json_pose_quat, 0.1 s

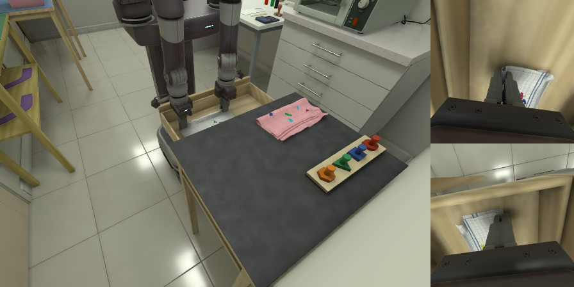R 339 -171 692, 1 0 -100, -100 0 -1, 3. L 333 38 692, -1 0 -100, 100 0 -1, 9. Base. Camera 922 -390 1256, -56 37 -74, 53 85 2
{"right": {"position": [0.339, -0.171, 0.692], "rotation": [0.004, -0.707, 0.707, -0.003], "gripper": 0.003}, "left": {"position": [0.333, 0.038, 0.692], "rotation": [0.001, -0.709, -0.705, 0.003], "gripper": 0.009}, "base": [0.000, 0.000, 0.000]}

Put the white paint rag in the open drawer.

{"right": {"position": [0.339, -0.171, 0.691], "gripper": 0.034}, "left": {"position": [0.333, 0.039, 0.692], "gripper": 0.034}}
